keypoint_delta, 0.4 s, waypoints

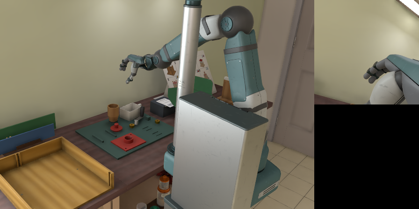R -119 435 1309, -48 83 27, -38 -47 80, 63, tips 15 8 124, 21 86 126, 4 86 125. Base. Camera 1613, 2 40 92, 100 -5 0

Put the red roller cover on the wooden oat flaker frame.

R501500501501502496498498503t500500500i500500500m500500500 B469500496
